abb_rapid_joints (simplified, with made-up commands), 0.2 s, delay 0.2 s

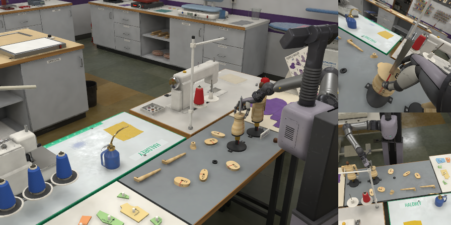R joints 119 61 47 111 100 24 -145, 507 -112 959, -10 44 -89, 97 26 2, 31, tips 13 9 104, 13 68 105, 5 38 52, -9 36 47. Torso joints 779. Base. Camera -719 1153 1795, 75 -50 -43, -55 -83 0
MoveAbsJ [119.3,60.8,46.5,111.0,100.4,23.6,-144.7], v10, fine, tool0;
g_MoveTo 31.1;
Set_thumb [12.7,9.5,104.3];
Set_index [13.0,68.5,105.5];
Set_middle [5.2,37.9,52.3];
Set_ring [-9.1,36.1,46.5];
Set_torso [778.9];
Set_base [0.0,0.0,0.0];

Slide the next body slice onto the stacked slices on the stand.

MoveAbsJ [119.0,60.7,46.3,110.9,100.1,23.2,-144.5], v10, fine, tool0;
g_MoveTo 39.6;
Set_thumb [12.6,2.6,104.3];
Set_index [13.4,75.8,105.4];
Set_middle [5.3,37.4,54.3];
Set_ring [-9.1,35.6,48.5];
Set_base [0.2,-0.2,0.0];
